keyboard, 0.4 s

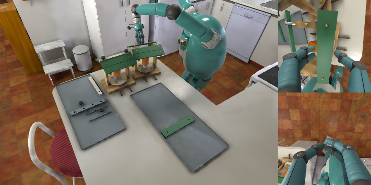R 123 557 1731, 0 100 0, 80 0 60, 3, tips 0 -11 145, 12 10 147, -12 10 146. L 3 656 1237, 11 91 -41, -31 42 85, 50, tips 0 34 145, 12 -33 147, -12 -32 146. Base. Camera 874, 0 69 72, 100 0 0

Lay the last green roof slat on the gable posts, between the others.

L> d3 r34 s20 i1 z2
